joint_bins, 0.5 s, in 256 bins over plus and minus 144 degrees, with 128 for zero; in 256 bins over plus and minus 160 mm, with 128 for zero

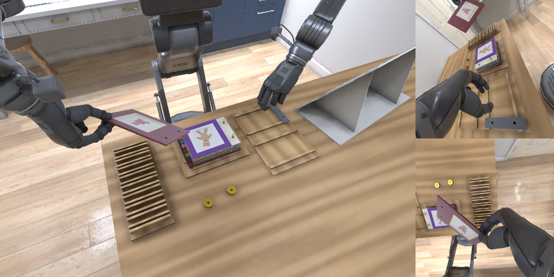R joints 93 43 -91 59 -70 98 -125, 506 -278 218, -61 56 -56, 49 -28 -83, 0, tips 17 40 124, 24 54 125, 8 52 125, -10 43 56, -22 42 51. L joints 75 59 -93 108 90 -41 -21, 428 175 76, 1 -1 -100, -43 90 -1, 31, tips 15 -22 124, 24 -68 125, 6 -68 125, -10 -40 66, -21 -39 59. Torso joints 324. Base. Camera 870 -165 556, -59 18 -79, 30 96 0

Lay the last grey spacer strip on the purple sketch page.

123 132 129 132 135 129 137 2 128 128 128 128 128 128 128 128 128 128 128 128 128 128 128 124 130 131 120 146 120 95 79 128 129 129 128 126 129 128 126 129 128 128 128 128 128 129 128 128 128 128
